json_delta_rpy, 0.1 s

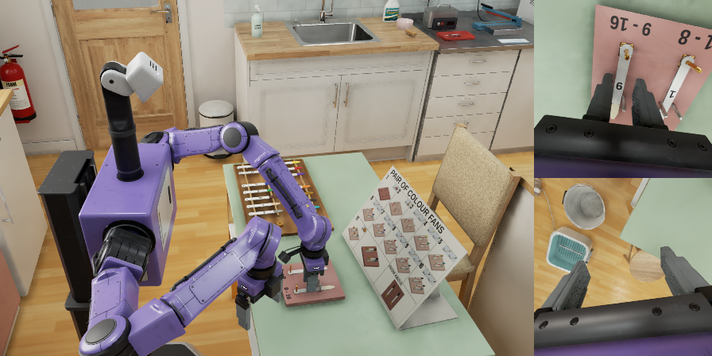R 384 -317 1051, 0 0 -100, 68 74 0, 94. L 535 -44 846, 0 0 -100, -15 99 0, 28. Base. Camera 372 -1055 1910, 3 83 -56, 100 -3 1

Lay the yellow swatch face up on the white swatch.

{"left": {"position": {"x": -0.5, "y": 19.9, "z": 10.2}}}
